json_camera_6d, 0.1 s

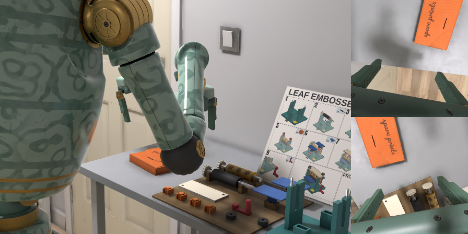R 49 40 1467, 5 88 47, 81 -31 50, 110. L -94 -15 1660, 21 95 25, -81 31 -50, 110. Camera 558, 1 -96 -27
{"right": {"position": [0.049, 0.040, 1.467], "rotation": [-0.591, -0.354, 0.725, 0.806, -0.312, 0.504], "gripper": 0.110}, "left": {"position": [-0.094, -0.015, 1.660], "rotation": [0.553, 0.093, -0.828, -0.807, 0.309, -0.504], "gripper": 0.110}}

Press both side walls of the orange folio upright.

{"done": true}
